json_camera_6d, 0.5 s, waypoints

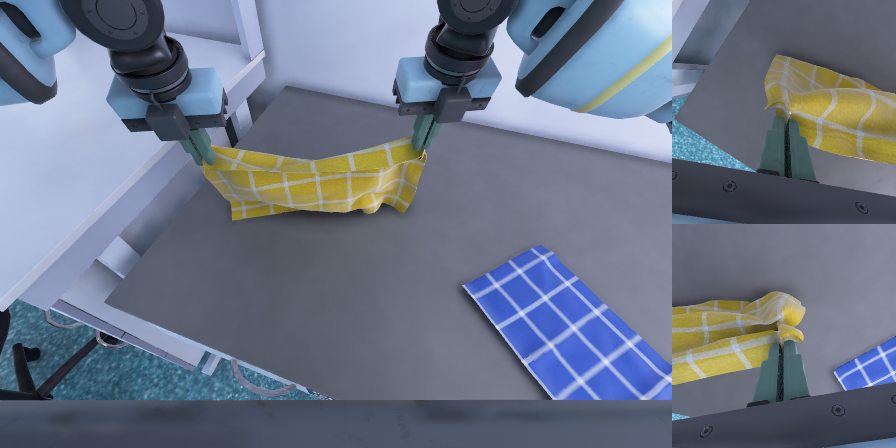R 130 -126 450, -2 45 89, 99 -9 7, 2. L -191 -100 431, -2 45 89, 99 -8 7, 2. Base. Head 0 54. Camera 1264, 0 -58 -81
{"right": {"position": [0.130, -0.126, 0.450], "rotation": [-0.114, -0.887, 0.447, 0.993, -0.094, 0.068], "gripper": 0.002}, "left": {"position": [-0.191, -0.100, 0.431], "rotation": [-0.100, -0.888, 0.448, 0.995, -0.079, 0.065], "gripper": 0.002}, "base": [0.000, 0.000, 0.000], "head": [-0.001, 0.951]}

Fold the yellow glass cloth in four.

{"right": {"position": [0.133, -0.087, 0.454], "rotation": [-0.119, -0.862, 0.493, 0.993, -0.098, 0.068], "gripper": 0.000}, "left": {"position": [-0.189, -0.060, 0.436], "rotation": [-0.104, -0.865, 0.491, 0.994, -0.081, 0.068], "gripper": 0.000}, "base": [0.000, 0.000, 0.000], "head": [-0.001, 0.950]}
